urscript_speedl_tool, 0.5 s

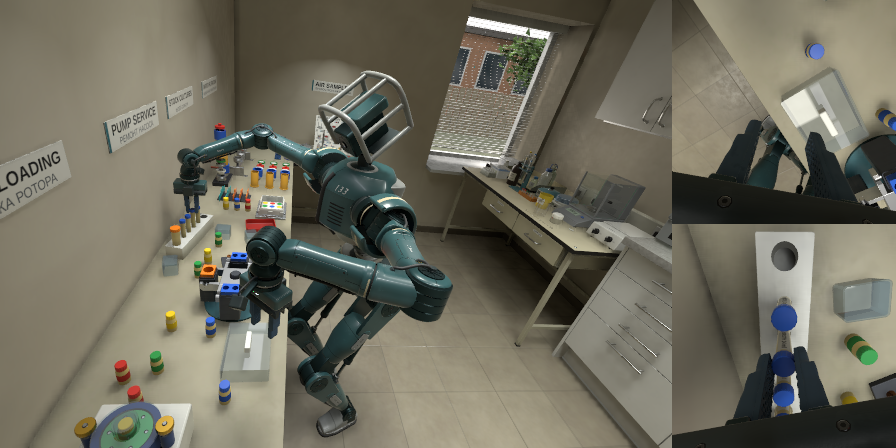R -480 631 1135, 0 100 0, 99 0 15, 20. L -80 548 509, 1 100 1, -79 0 61, 44. Base. Camera 762, 7 48 88, 99 -14 0

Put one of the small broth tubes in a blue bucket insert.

speedl(in_tool([-0.007, 0.003, -0.200, 0.01, 0.02, 0.02]), a=5) # right
rq_move(217) # right
speedl(in_tool([0.000, 0.000, 0.000, 0.00, 0.00, 0.00]), a=5) # left
rq_move(153) # left
set_base([0.000, 0.000, 0.000])
